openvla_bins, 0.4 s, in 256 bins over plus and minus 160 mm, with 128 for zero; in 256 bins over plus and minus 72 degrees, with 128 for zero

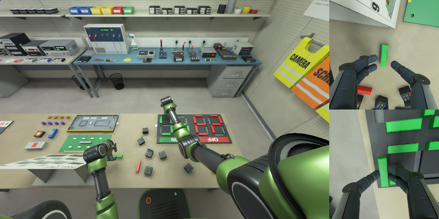R 13 39 1001, -1 65 76, 1 76 -65, 13, tips 0 -16 145, 12 14 146, -12 14 146. L -345 307 757, 0 65 76, -4 -76 64, 29, tips 0 24 145, 12 -23 146, -12 -23 146. Base. Camera 1626, 0 -65 -76

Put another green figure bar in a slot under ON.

128 141 142 128 128 128 0 128 126 129 128 129 129 128 130 129 128 128 128 128 128 128 59 128 128 128 128 128 128 128 128 128 128 128 128
